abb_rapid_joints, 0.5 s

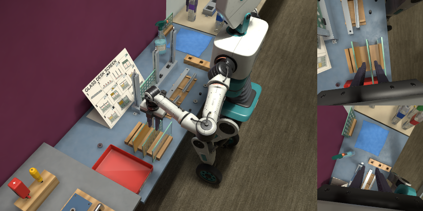R joints 120 53 -94 95 -69 108 -60, 440 -291 1118, 0 0 -100, -97 -25 0, 39. L joints 119 107 -120 121 82 -92 -75, 284 481 883, 0 0 -100, -100 1 0, 32. Torso joints 352. Base. Camera -170 1227 2108, 31 -56 -77, -87 -48 -1
T_ROB_R: MoveAbsJ [120.0,53.1,-94.0,95.1,-69.5,108.1,-59.9], vmax, fine, tool0;
T_ROB_R: g_MoveTo 38.9;
T_ROB_L: MoveAbsJ [118.5,107.0,-119.8,120.8,81.8,-92.2,-74.6], vmax, fine, tool0;
T_ROB_L: g_MoveTo 31.7;
Set_torso [352.5];
Set_base [0.0,0.0,0.0];

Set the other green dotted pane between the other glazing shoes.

T_ROB_L: MoveAbsJ [114.8,105.8,-124.8,119.3,78.8,-83.8,-74.2], vmax, fine, tool0;
Set_base [-0.2,0.0,0.0];
